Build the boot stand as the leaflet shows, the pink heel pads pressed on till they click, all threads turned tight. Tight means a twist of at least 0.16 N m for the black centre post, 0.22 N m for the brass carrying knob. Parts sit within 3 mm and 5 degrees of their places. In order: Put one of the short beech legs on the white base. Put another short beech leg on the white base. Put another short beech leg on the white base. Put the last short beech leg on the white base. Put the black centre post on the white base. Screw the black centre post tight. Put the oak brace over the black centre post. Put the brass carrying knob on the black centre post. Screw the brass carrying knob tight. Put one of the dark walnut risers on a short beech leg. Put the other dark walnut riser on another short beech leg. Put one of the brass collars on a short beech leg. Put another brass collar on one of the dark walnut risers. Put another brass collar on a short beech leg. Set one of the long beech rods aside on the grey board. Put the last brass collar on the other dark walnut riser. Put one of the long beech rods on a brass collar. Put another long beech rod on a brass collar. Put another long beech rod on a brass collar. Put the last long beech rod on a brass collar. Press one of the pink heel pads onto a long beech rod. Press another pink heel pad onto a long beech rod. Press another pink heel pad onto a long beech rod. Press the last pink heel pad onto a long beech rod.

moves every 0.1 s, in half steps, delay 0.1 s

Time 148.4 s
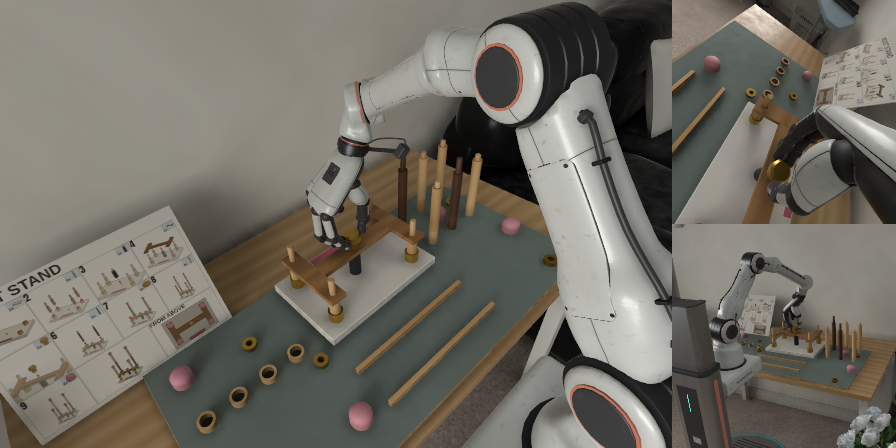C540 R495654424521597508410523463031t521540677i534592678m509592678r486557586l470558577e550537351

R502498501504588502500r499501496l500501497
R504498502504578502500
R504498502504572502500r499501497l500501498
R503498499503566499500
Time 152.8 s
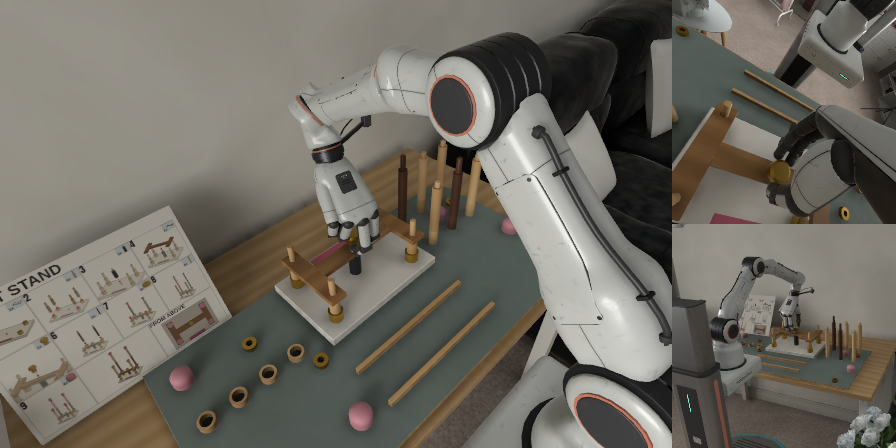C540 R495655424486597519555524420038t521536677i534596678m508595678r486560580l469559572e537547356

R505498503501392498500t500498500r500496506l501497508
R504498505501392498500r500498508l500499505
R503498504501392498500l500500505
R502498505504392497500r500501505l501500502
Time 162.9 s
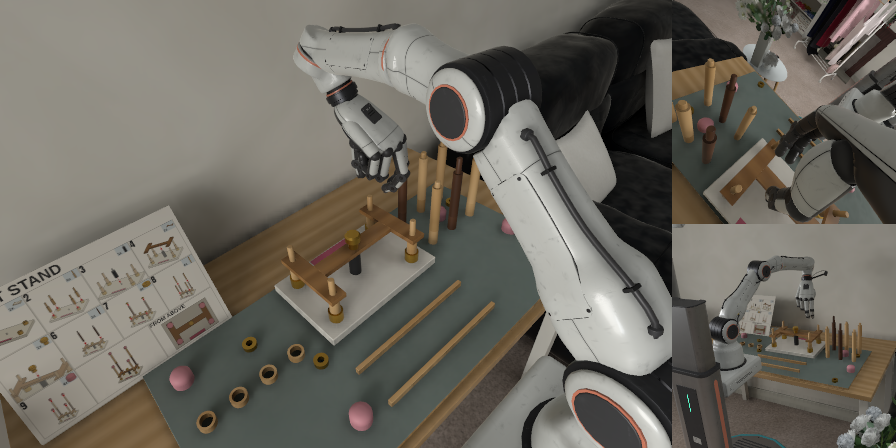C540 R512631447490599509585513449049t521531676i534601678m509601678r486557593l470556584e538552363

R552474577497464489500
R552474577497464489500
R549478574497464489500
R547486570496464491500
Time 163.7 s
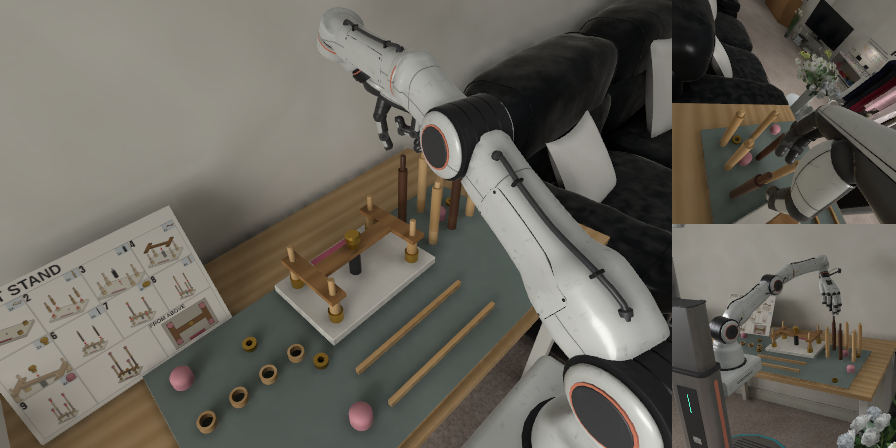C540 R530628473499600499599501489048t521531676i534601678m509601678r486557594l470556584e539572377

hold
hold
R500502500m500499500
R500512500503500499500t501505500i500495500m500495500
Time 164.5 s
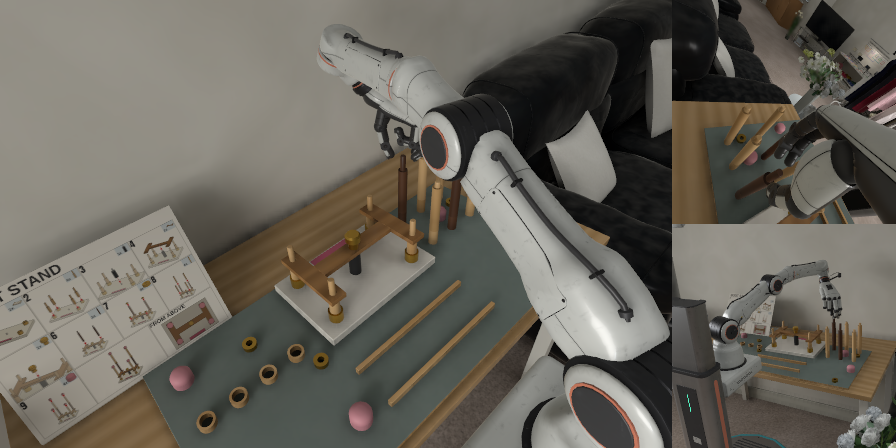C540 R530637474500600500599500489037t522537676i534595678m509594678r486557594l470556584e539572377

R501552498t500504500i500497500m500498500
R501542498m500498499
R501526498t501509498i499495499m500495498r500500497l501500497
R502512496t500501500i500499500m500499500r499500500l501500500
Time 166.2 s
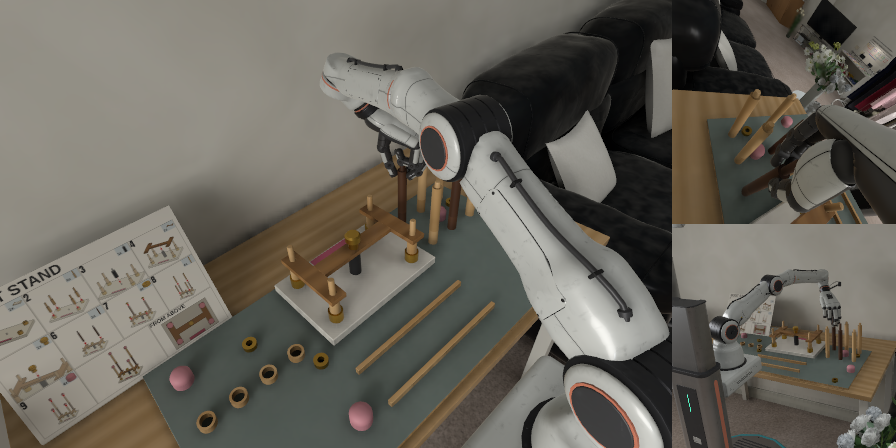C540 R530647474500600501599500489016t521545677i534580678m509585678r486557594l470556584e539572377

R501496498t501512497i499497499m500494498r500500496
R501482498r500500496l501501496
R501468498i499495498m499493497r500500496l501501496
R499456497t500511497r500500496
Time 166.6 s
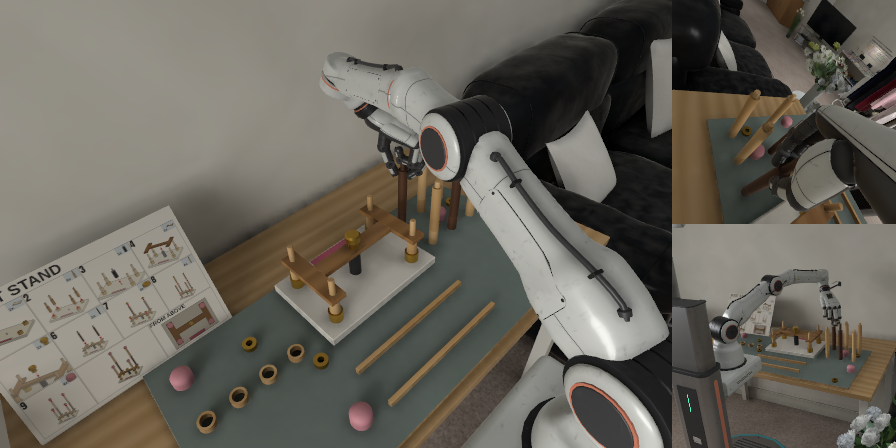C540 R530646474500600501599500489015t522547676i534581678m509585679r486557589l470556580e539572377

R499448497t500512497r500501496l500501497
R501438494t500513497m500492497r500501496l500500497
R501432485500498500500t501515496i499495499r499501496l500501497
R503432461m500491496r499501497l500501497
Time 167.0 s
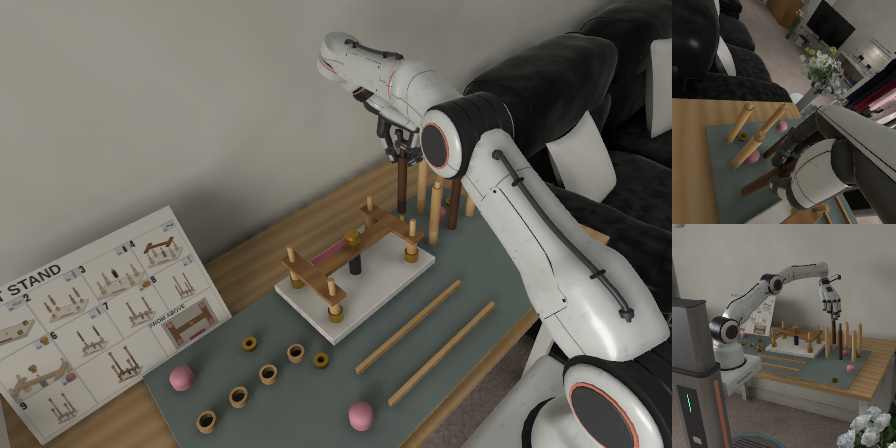C540 R530635474499600501599501489014t522548676i534580677m508585678r486558584l470557576e539571377

R503432438500498500500
R504432425500496500500r500502498l500501498
R504434420498496499500
R504436420
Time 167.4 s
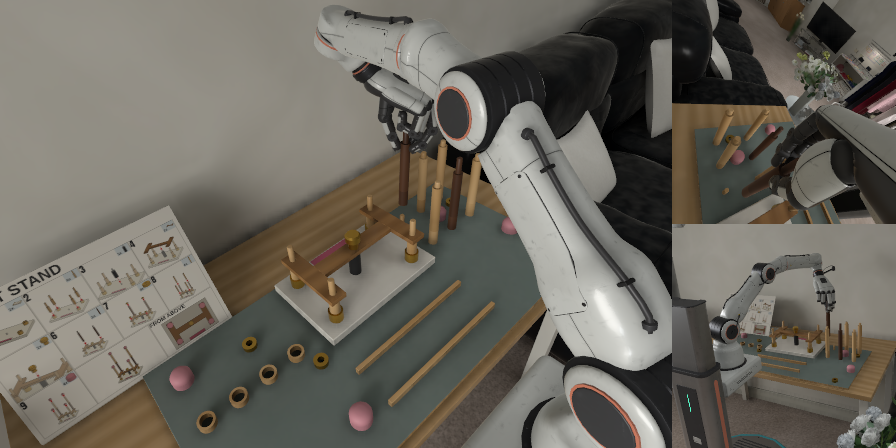C540 R530619460499600502600501492013t522548677i534580678m509585678r486559580l469559572e543548361

R502436420498498499500r499502499
R504436420498496499500
R503438422496496498500
R502450428
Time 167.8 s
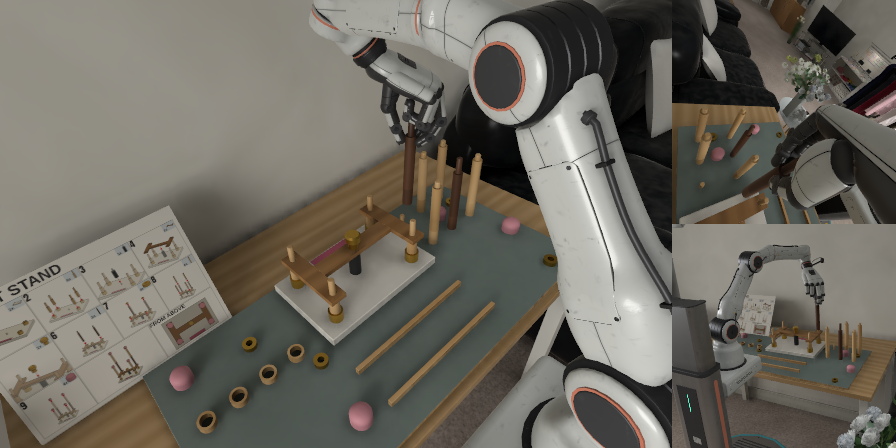C540 R530605443499600502600501495013t522548677i534580678m509585678r485561579l469559572e548534346

R502466437496498498500
R504494459
R503516481
R501522494
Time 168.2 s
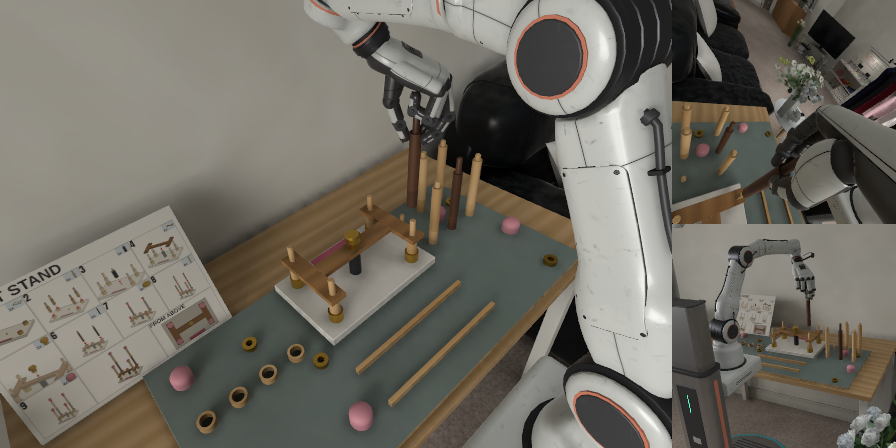C540 R530600432499600502600501497013t522548677i534580678m509585678r485561579l469559572e551530338

R501512498497500501500
R501506498
R503504499
R503504499
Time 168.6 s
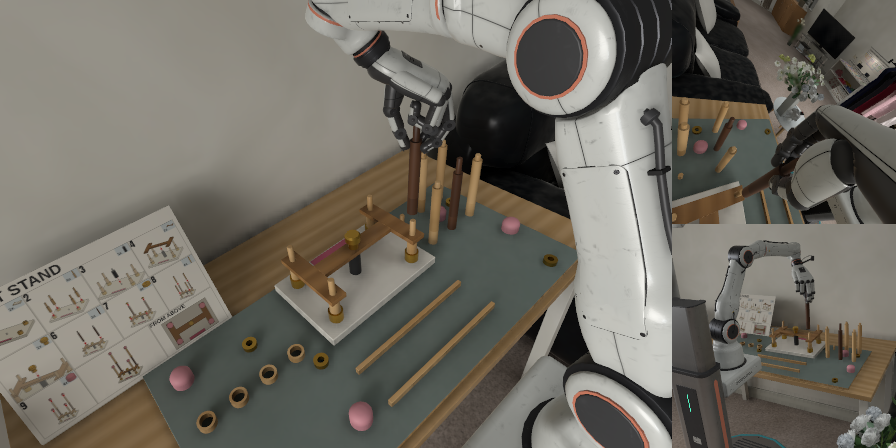C540 R530603432499600500600501497013t522548677i534580678m509585678r485561579l469559572e551530339

R503504499
hold
hold
R502498496
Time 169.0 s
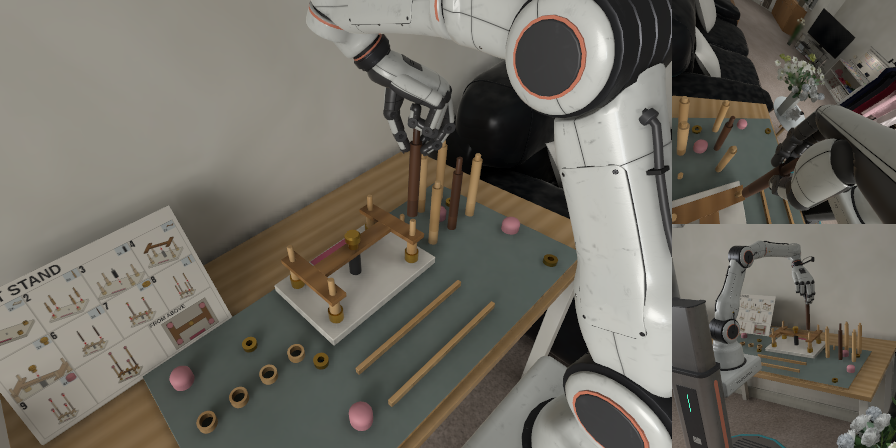C540 R530604432499600500600501497013t522548677i534580678m509585678r485561579l469559572e550530339

Rt500514496m500490496
R501500498
R504510502
R506520506
R505524503
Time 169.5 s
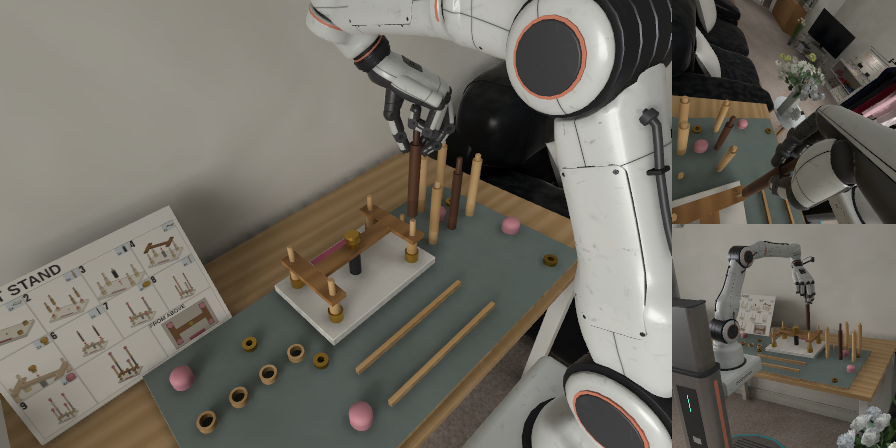C540 R531606433499600500600501497013t522548677i534580678m509585678r485561579l469559572e550531340

R504520500
R503516499
R501512498
hold
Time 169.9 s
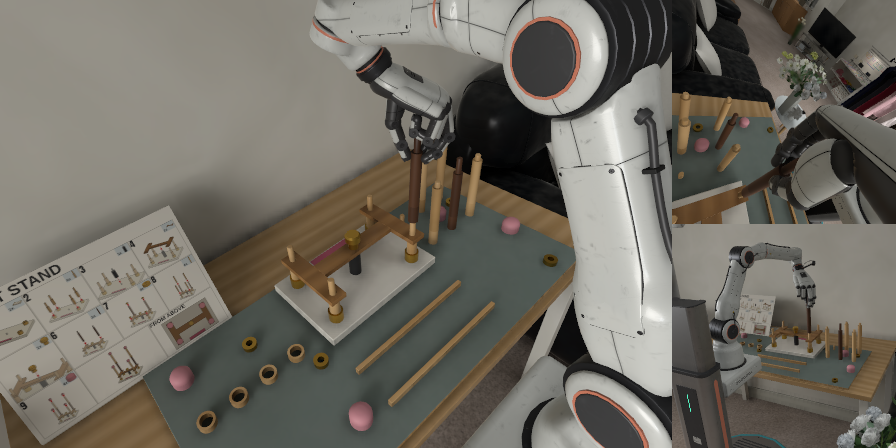C540 R531610433499600500600501497013t522548677i534580678m509585678r485561579l469559572e550531340

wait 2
R503498499
hold
R503498499
R503498499
hold
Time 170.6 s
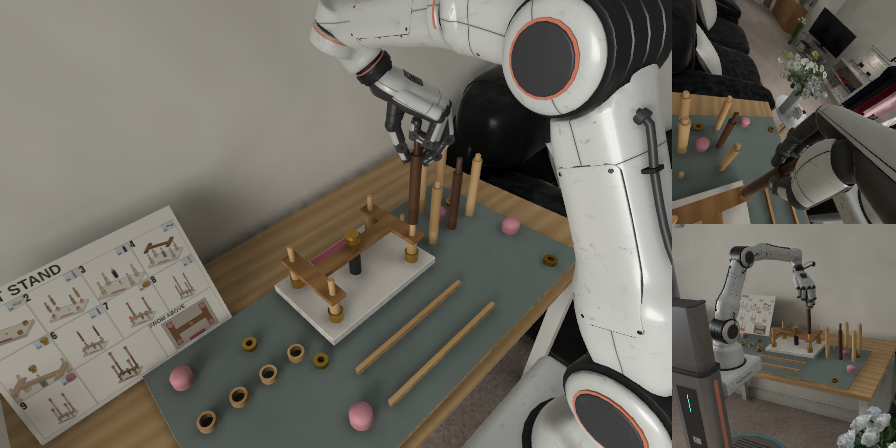C540 R531611433499600500600501497013t522548677i534580678m509585678r485561579l469559572e550531340

hold
R500506496501500498500
R498516495502500496500
R497526496
R499532497
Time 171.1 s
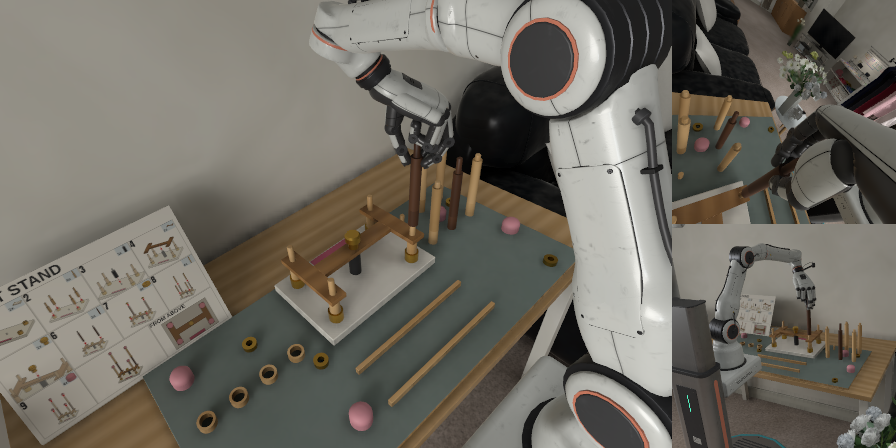C540 R531614433501600501600499497013t522548677i534580678m509585678r485561579l469559572e549531341

R501532498
R502526496
R502512496
hold
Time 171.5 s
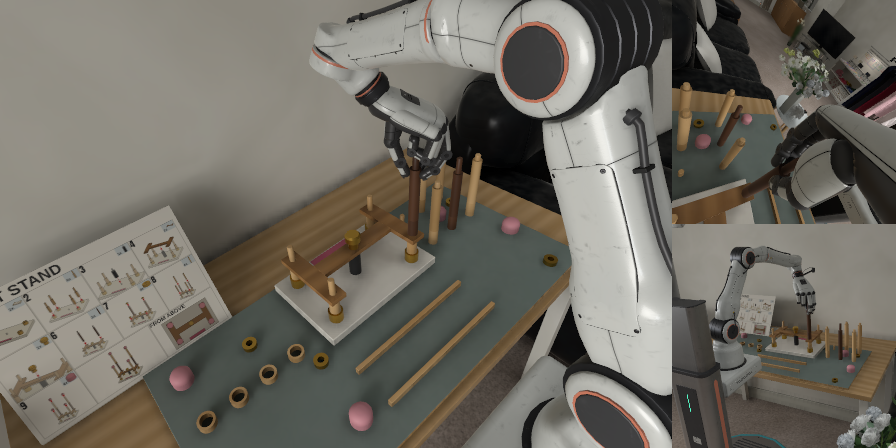C540 R531620433501600501600499496013t522548677i534580678m509585678r485561579l469559572e549532342

hold
R501500498500502500500t499511497i499497499m500492497
Rt500504499i500499500m500497499
R501500498500504500500t500499500i500501500m500501500
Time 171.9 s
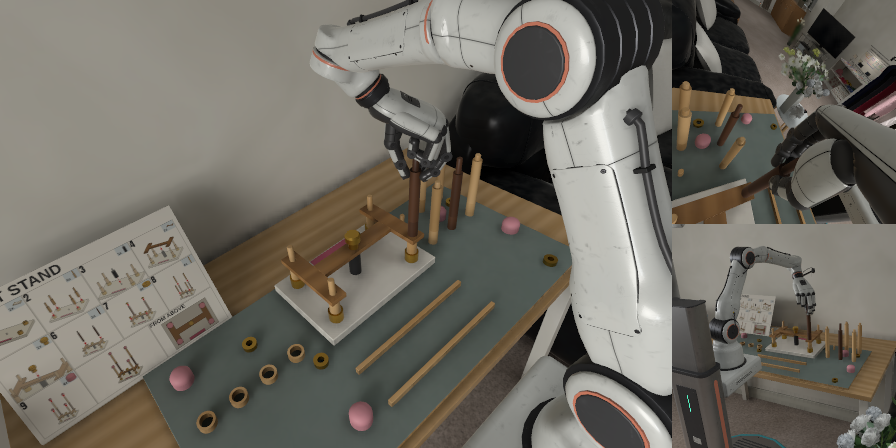C540 R531620433501600501600499496014t521548677i534580678m509585679r485561579l469559572e549532342

R501498498500504500500t500499500i500501500m500501500
R503484499t500498500i500502500m500502500
R503464499t500498500i500503500m500502500
R501440498t500495500i500507500m500505500r500499502l500499502
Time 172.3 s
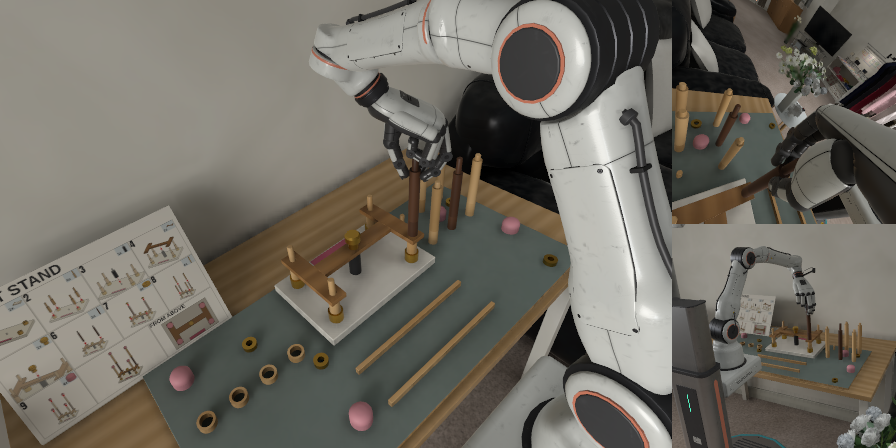C540 R531618433501600501600499494019t521545677i534582678m509587679r485561579l469559572e549532342

R501424498t500490500i500513500m500510499
R501414498t500487500i500516500m500513499r500497508l500499506
R507418504500502500500t500491500r500498506l502496506
R527460526t500496500m500504500r501496506l501498508
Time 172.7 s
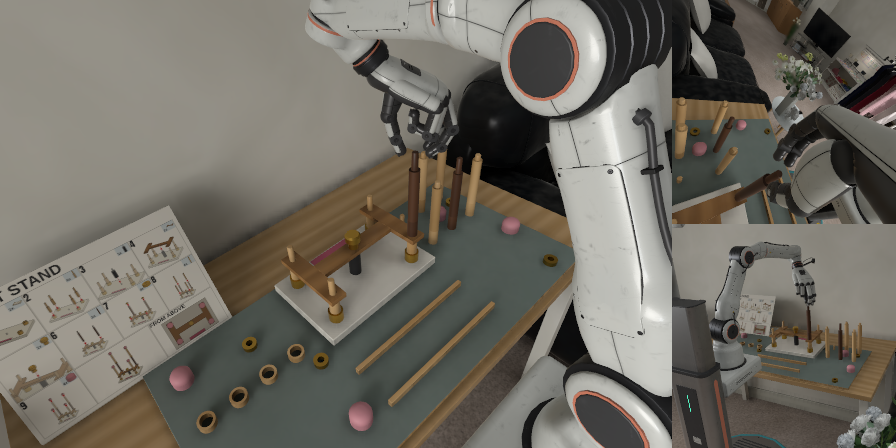C540 R531601433501600501600499494044t521533677i534598678m509599678r486558585l469558576e550531340

R552508550500502500500r501498505l501499506
R566538564499504502500r500499504
R567548565l501500502
R566552564500502500500r500501502
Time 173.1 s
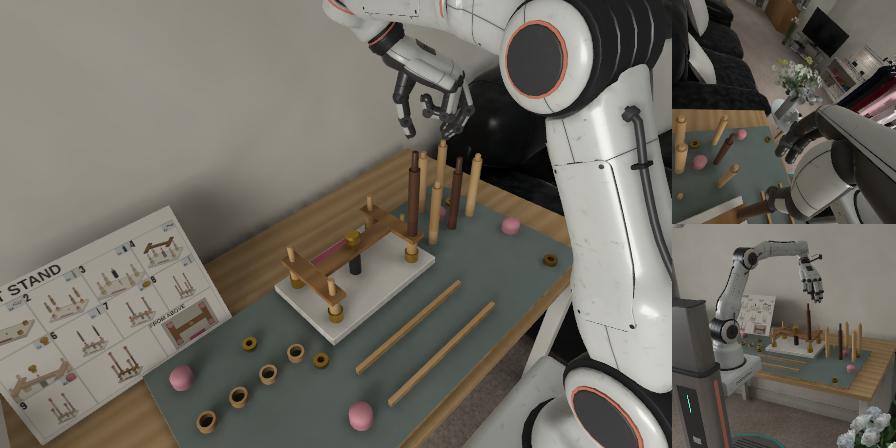C540 R541603444500600500600500491048t521531677i534601678m509601678r486556591l470556584e552535348

R566552564r500501502
R566552562502502501500r500501502l500500501
R565552562502504501500
R556554552
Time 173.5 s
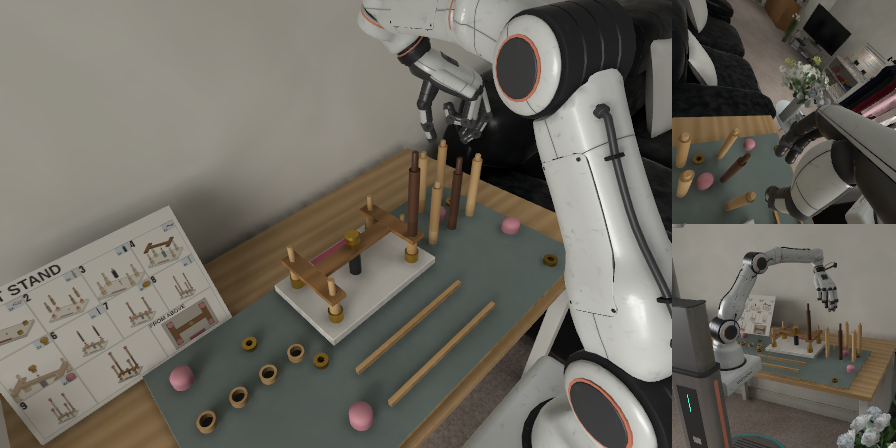C540 R556615458499600499599501490048t521531677i534601678m509601678r486557593l470555585e555542360

R540552539
R525544522504502500500
R509534509
R502518501503500499500
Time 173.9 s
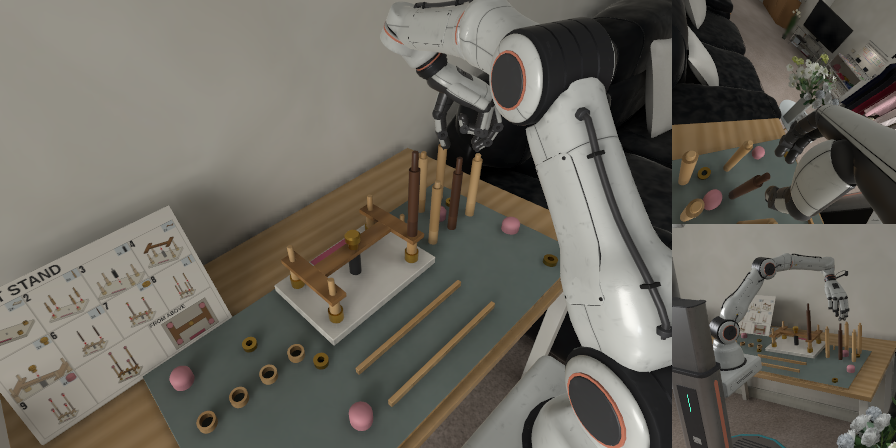C540 R563626466499600500599501488048t521532677i534601678m509601678r486557594l470555585e556547365

R501504498
hold
hold
hold
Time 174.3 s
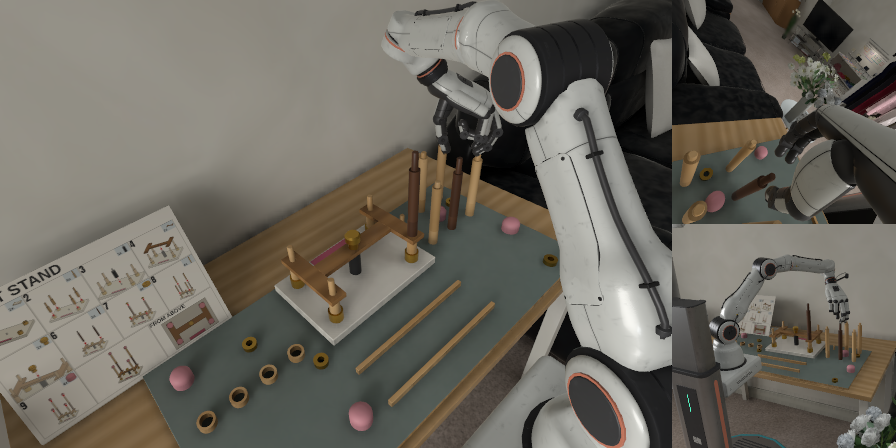C540 R563628466499600500599501488048t521531677i534601678m509601678r486557594l470555585e556547365

hold
R499498497
R497498496
hold
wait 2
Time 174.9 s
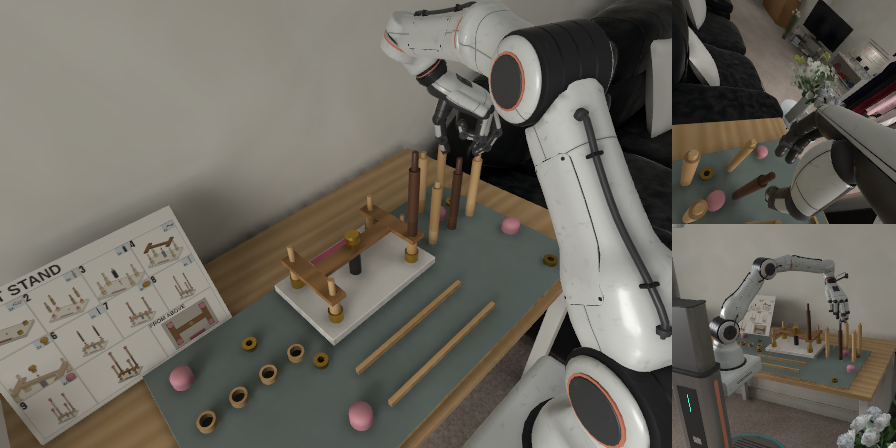C540 R563628466499600500599501488048t521531677i534601678m509601678r486557594l470555585e556547365

R501510498t500506500i500495500m500495500
R500526500
R500544500t500506500i500495500m500495500
R499554497t500505500i500495500m500495500
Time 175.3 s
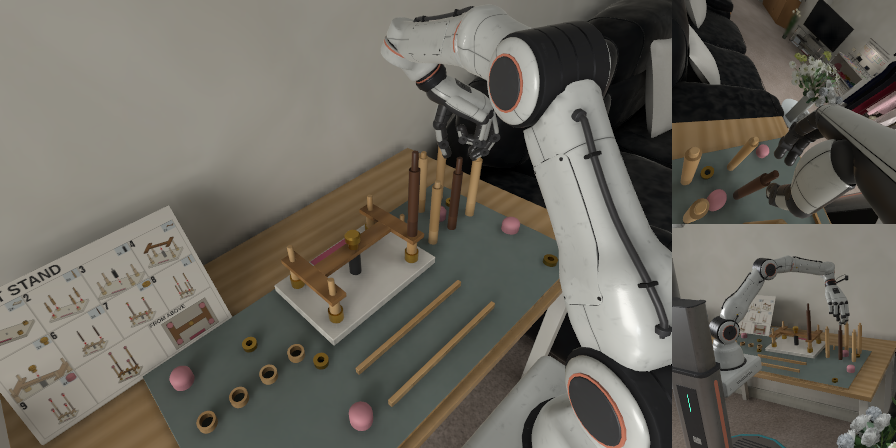C540 R563634466500600500599500488037t521537677i534596678m509596678r486557594l470555585e555548366

R500558496t500504499i499498499m500498499l500500499
R501556498t500502500i500498500m500498500
R501542498t500504499i500498500m500498500
R499528497t501508498i500495499m500496499r500501496l501501497
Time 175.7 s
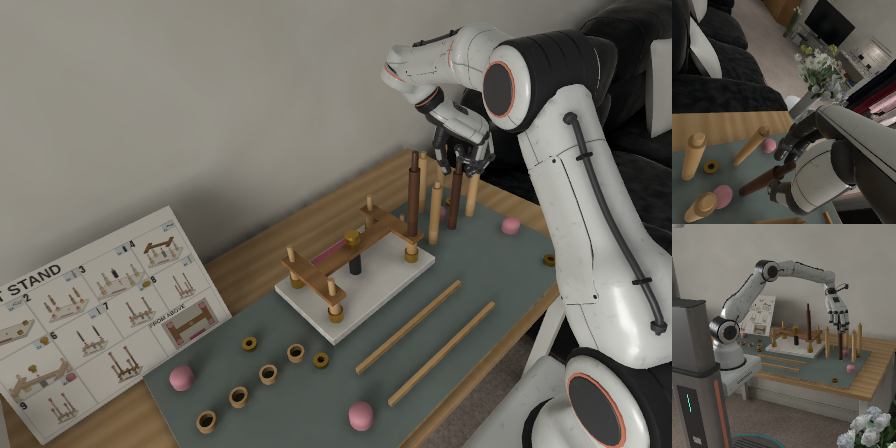C540 R563646466499600500599501488030t521541676i534592678m509593678r486557594l469555584e555551368

R499510497t500499500i500499500m500499500r499500500l501500500
Rr500500501
R502498496i500502501m500502501
Rr500500501l500500501
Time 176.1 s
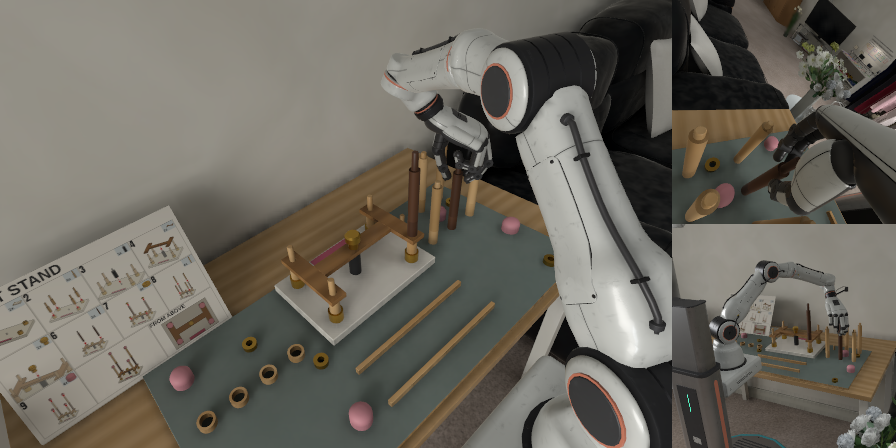C540 R563647466499600500599501488029t521541676i534591678m509592678r486557593l470556584e555551369

R501498498t500502500i500498500m500497500
Rt500505500i500495500m500495500
Ri500495500m500495500
Rt500504500i500495500m500495500
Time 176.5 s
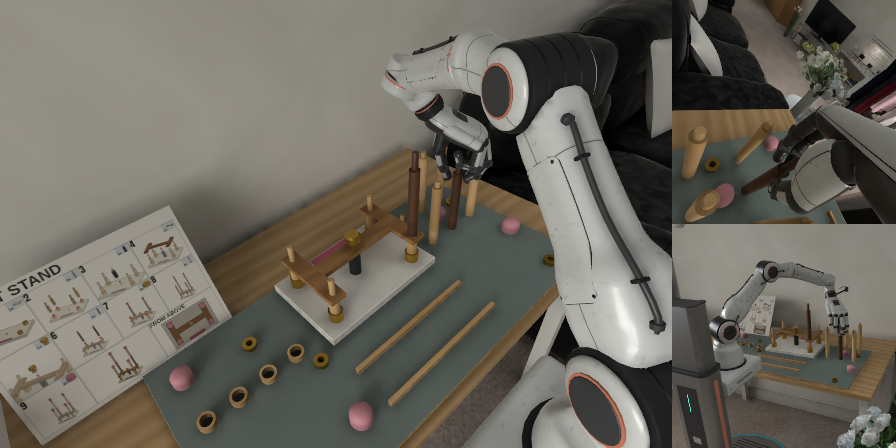C540 R563648466499600500599501488022t521545676i534587678m509588678r486557594l470556585e555551369

Rt500503500i500495500m500495500
Rt500504500i500495500m500495500
Rt500499500i500494500m500500499
Rt500504499i500498499m500498499
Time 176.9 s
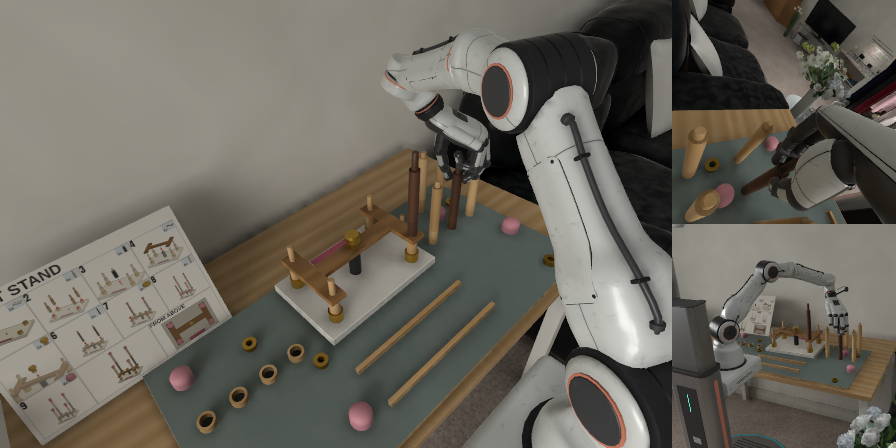C540 R563647466499600500599501488017t521545677i534583679m509584678r486557594l470556585e555551369

Rt501510497i499497498m499496498r500500497l501500497
Rt501513496m499495498r500500496
R501496498t501511497i499496499r500500496l501501496
R501482498m500494498r500500496l501501496
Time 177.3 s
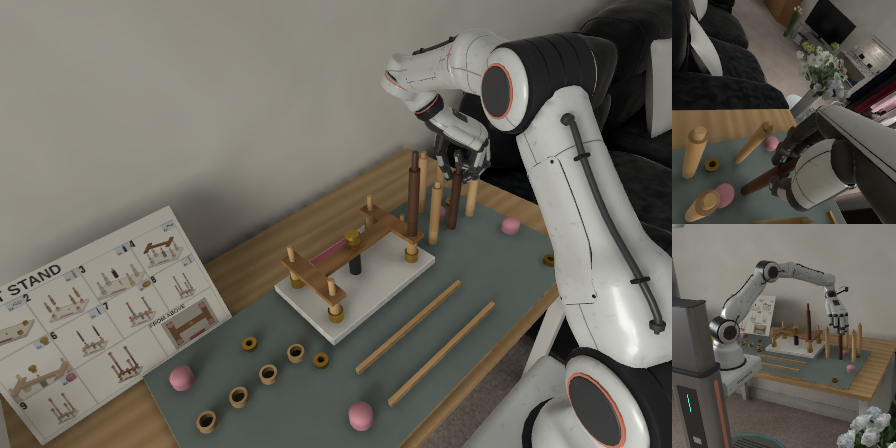C540 R563647466499600500599501488015t522547676i534583678m508584678r486557590l470556581e555551369

R499464497i499494498r500500496
R499452497r500501496l500501497
R500446496t501511497r500501496l500501497
R498438487500496500500
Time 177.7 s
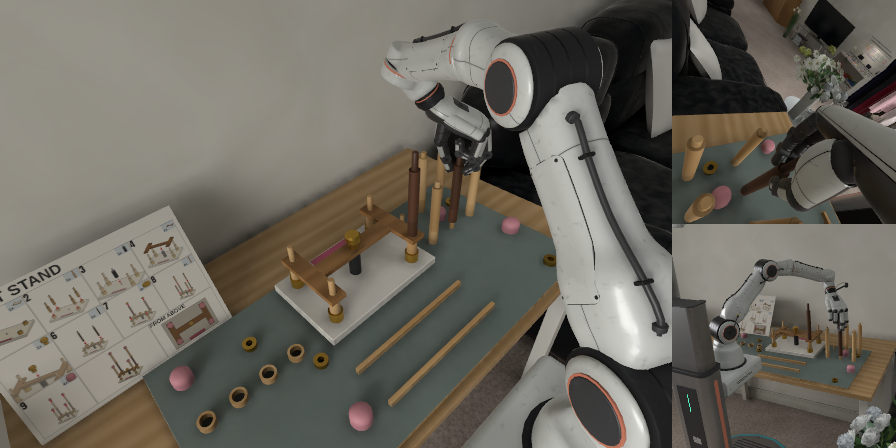C540 R563638466499600501599501488015t522547676i534582678m509584678r486558585l470557577e555549366

R493432471500490500500r500501496l500501497
R485446442500482500500t501512497l500501497
R479462416500474500500t501514496i498494498m500493497r499501497l500501497
R475472403498470499500r499502498l500501498
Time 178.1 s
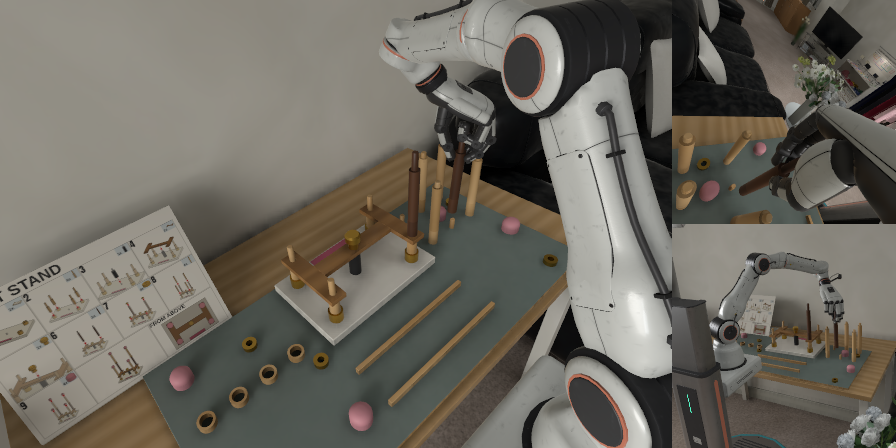C540 R560627455499600501600501502015t522547676i534582678m509584678r486558581l469559573e557536352

R471470401498468499500t501514496
R473470402498468499500i499493498r500502499
R473470402498468499500
R467472403498468499500
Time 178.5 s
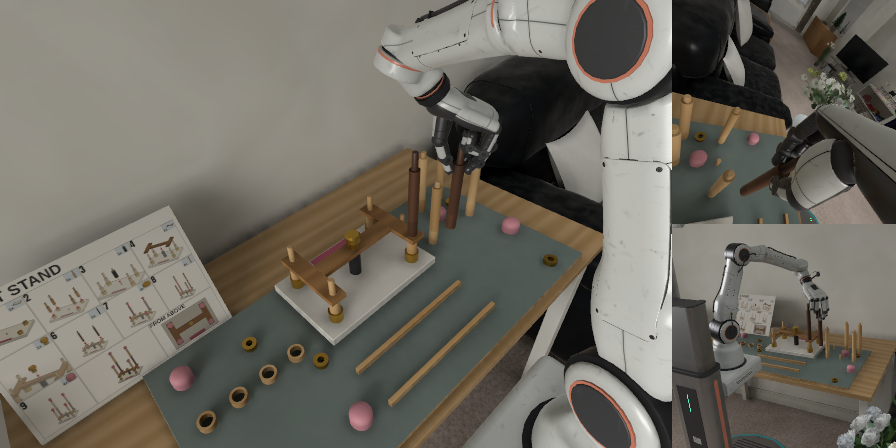C540 R553621433500600501596500527014t522547676i534582678m509584678r486560580l469559572e561524328

R461470407497466501500
R454468412497466501500
R447468420497466501500
R440470430497464501500
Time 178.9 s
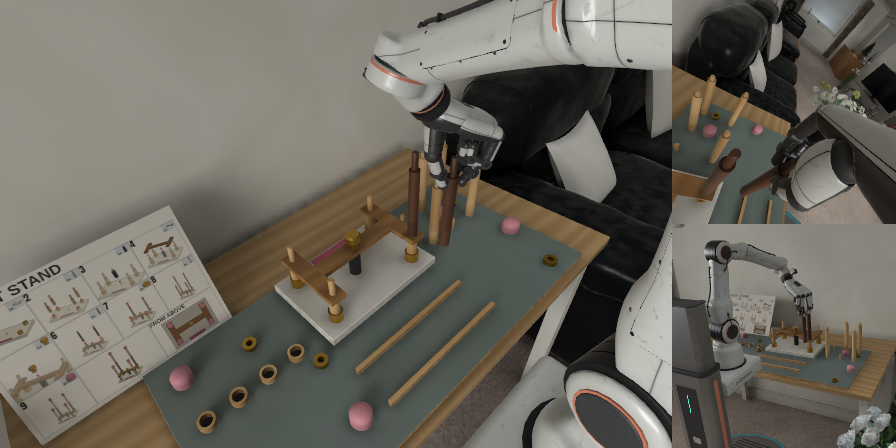C540 R543614414500600501586499551014t521547676i534582678m509584678r486561580l469559572e569520307

R432470437497464501500
R423468445497466501500
R414468452496466503500
R410470461496466503500
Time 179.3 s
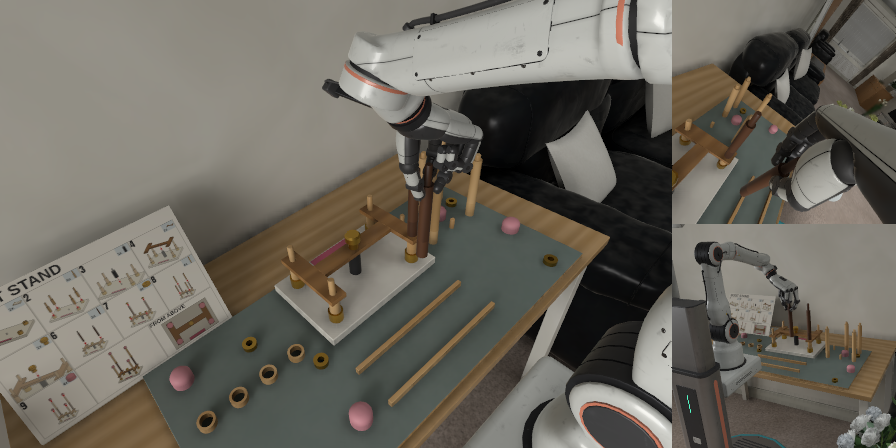C540 R526608401500600501569499572014t521547676i534582678m509584678r486561580l469559572e576520299

R407470471496466503500
R402470475498466504500
R401472477498466504500
R402472480499468502500
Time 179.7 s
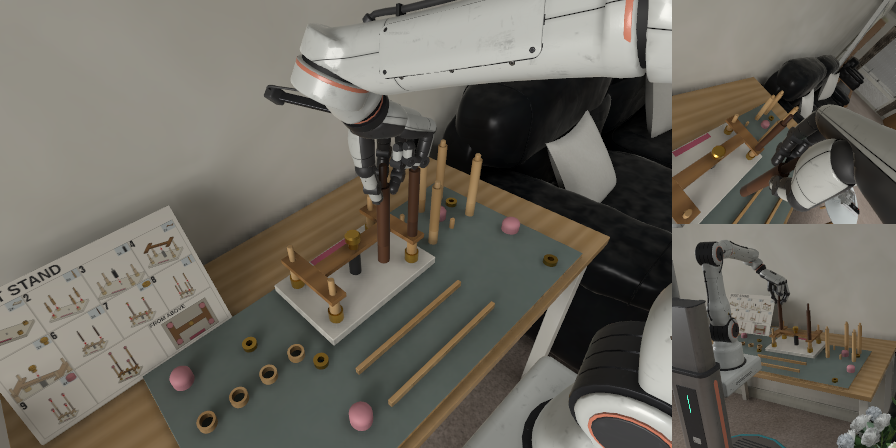C540 R505602394500600501548499588014t521547676i534582678m509584678r486561580l469559572e575520301

R404472481499468502500
R410480482498470504500
R424492485498476504500
R452510493498484504500
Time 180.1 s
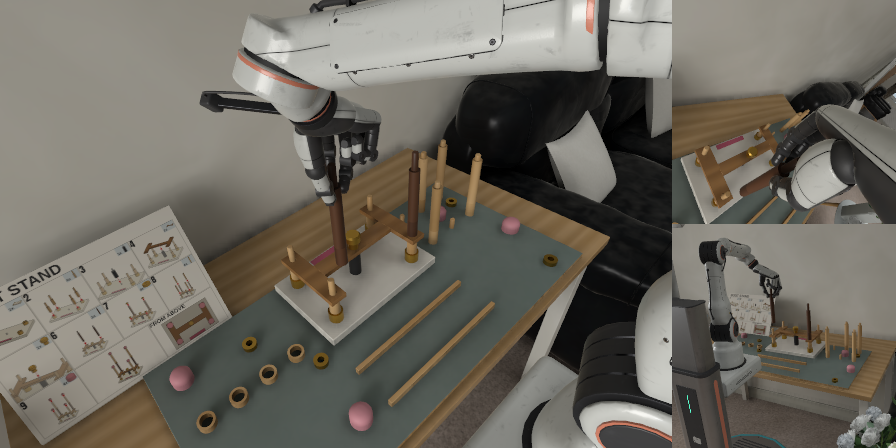C540 R486598390501600500528499596014t521547676i534582678m509584678r486561580l469559572e570520304

R479524498
R496522500
R499510502
R501504503
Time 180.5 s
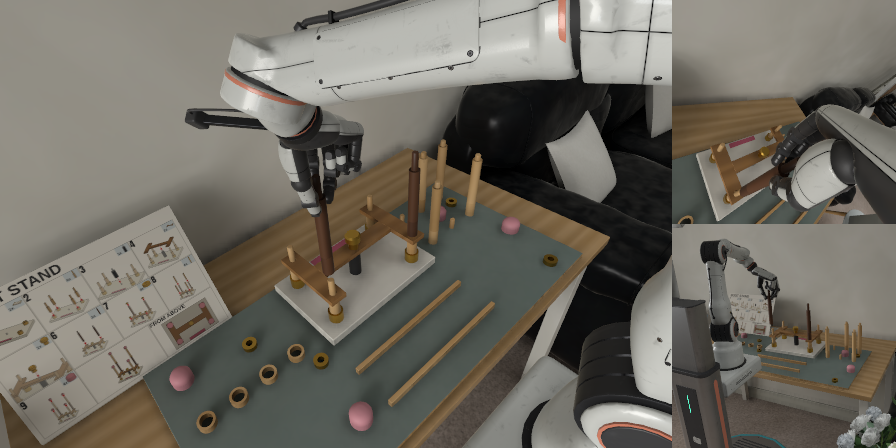C540 R483602389500600500525500597014t521547676i534582678m509584678r486561580l469559572e569520305

R502504501
R502506501
R502506501
hold
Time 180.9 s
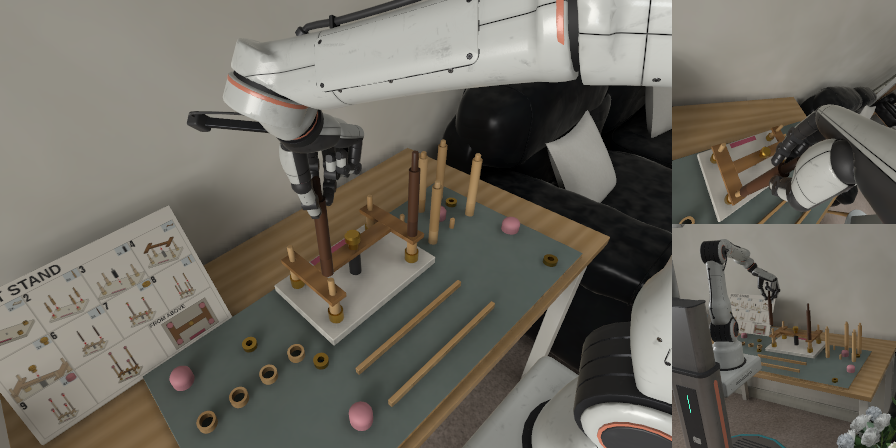C540 R483603390500600500525500597014t521547676i534582678m509584678r486561580l469559572e568520305

hold
R501498498
R501498498500498500500
hold
R504500502
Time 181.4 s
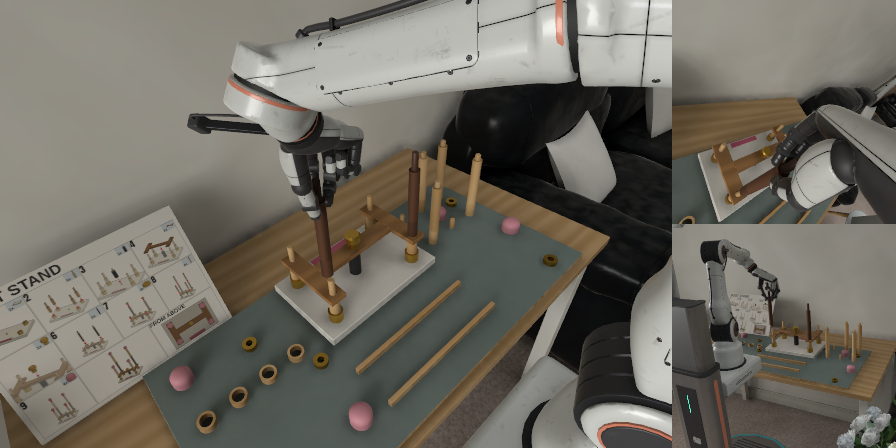C540 R483604389500600500524500597014t521547676i534582678m509584678r486561580l469559572e568520305

R505510503
R506522506
R506526506
R504520502
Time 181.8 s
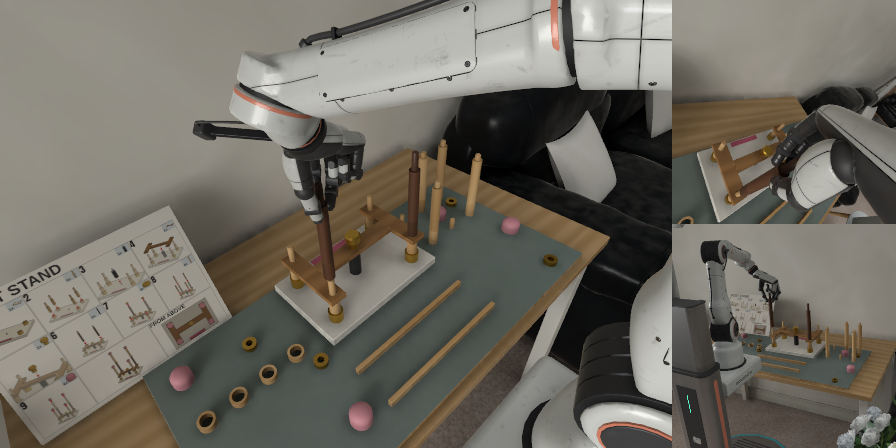C540 R483607390500600500524500597014t521547676i534582678m509584678r486561580l469559572e568520306

R503516499
R502512501
R502506501
hold
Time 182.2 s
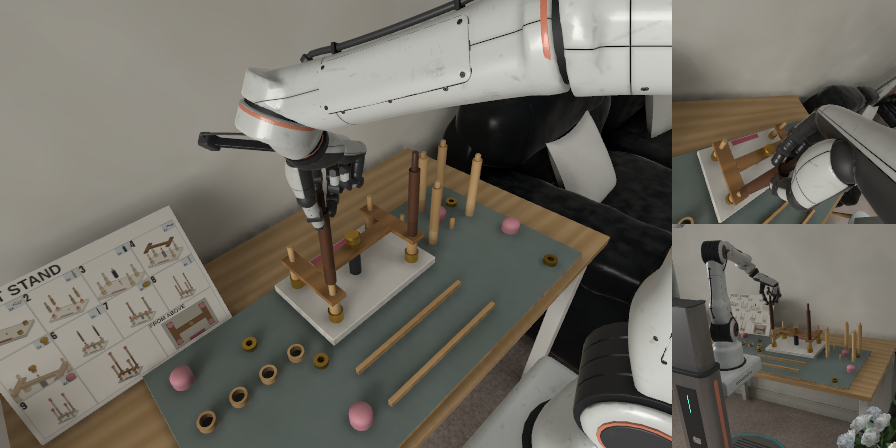C540 R483611391500600500524500597014t521547676i534582678m509584678r486561580l469559572e567520306

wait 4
R504500502
hold
hold
hold
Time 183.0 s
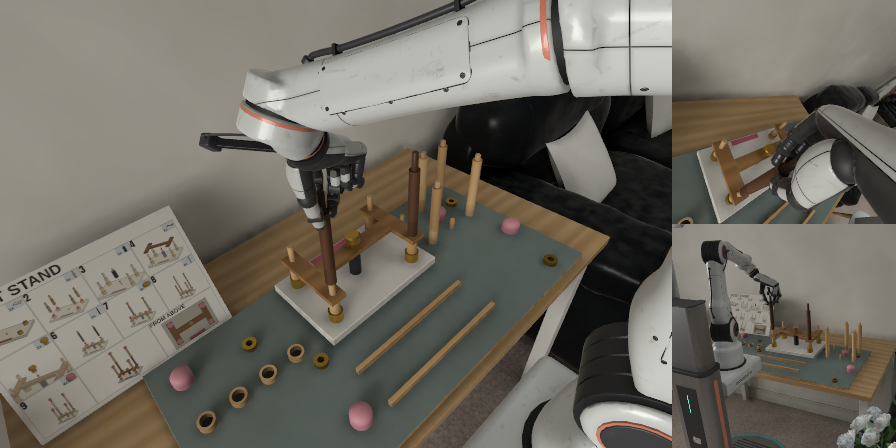C540 R484611391500600500524500597014t521547676i534582678m509584678r486561580l469559572e567520306

R499506497503500499500
R497516496504500497500
R497526496
R501534498
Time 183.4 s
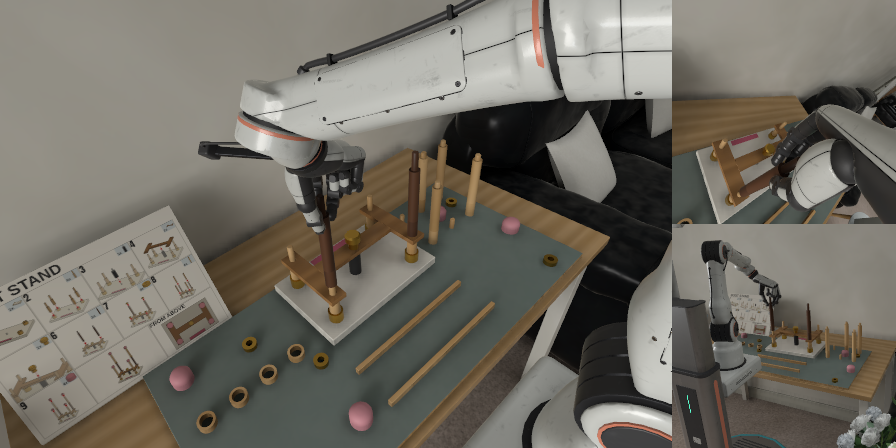C540 R483614390501600501524499597014t521547676i534582678m509584678r486561580l469559572e567520306

R503532499
R503526499
R500514500
hold
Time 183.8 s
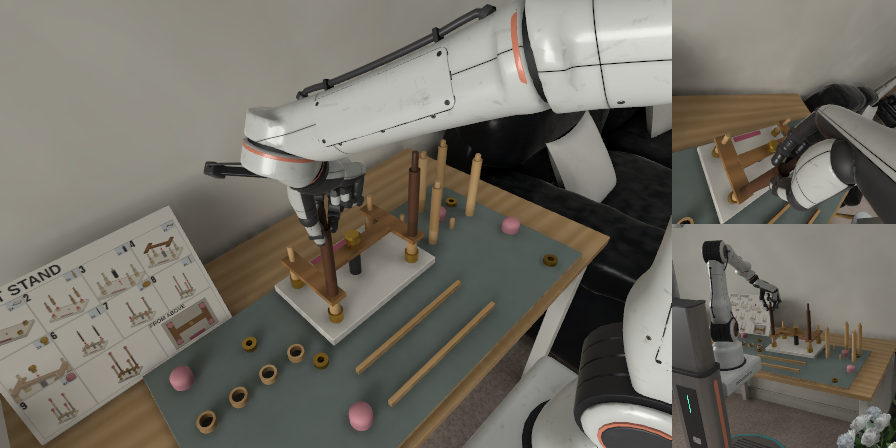C540 R483620390501600501524498597014t521547676i534582678m509584678r486561580l469559572e564520308

R503500499
hold
Rt500511497i499495498m500495498
Rt500504499i500498499m500498499
R502500501500498500500t500499500i500501500m500501500
R502500501500496500500i500501500m500501500
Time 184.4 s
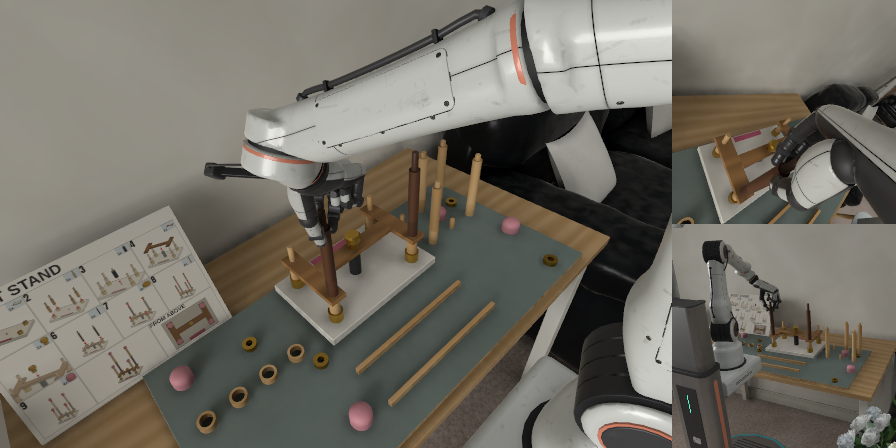C540 R483620390501600501524499597015t521547676i534582678m509584678r486561580l469559572e564520308

R503498499500494500500t500498500i500502500m500502500
R503488499t500498500i500503500m500502500
R502474501t500494500i500507500m500507500r500499502l500499502
R502456501t500490500i500512500m500511500r500498506
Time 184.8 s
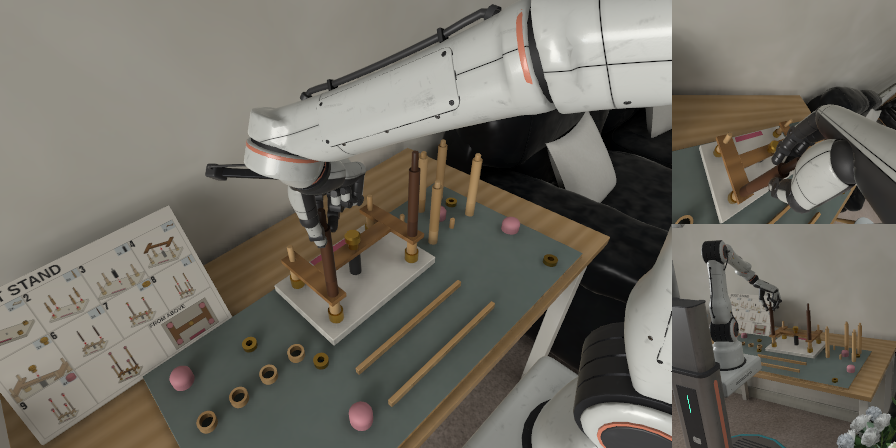C540 R483619390501600501521499598021t521544676i534586678m509587678r486561580l469559572e566520307

R501444498t500493500r500498505l501497507
R501440498r500498509l501499504
R502446501l501498507
R502456501r500499506l501499506
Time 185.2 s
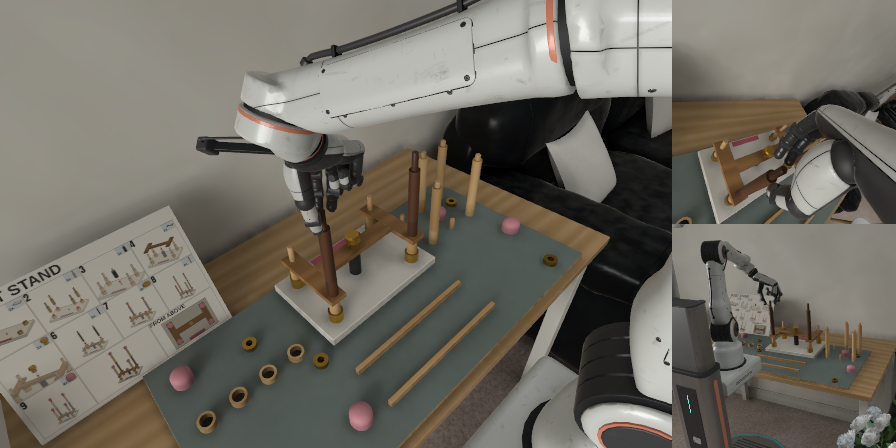C540 R483609390501600502521498598039t521536676i534596678m509597678r486558587l469557578e568520305

R503470499l501498504
R503486499r500500502l500500502
R502496501l500500501
hold
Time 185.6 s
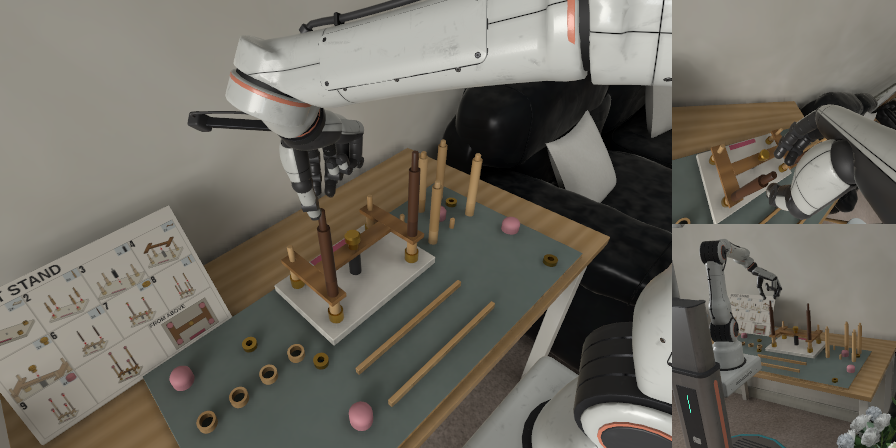C540 R483602390501600501521498598040t521536676i534597678m509597678r486557593l470555584e570520305

hold
Ri499501500
Rt500494501i499508502m499495497
Rt500479503i496524504m498476480
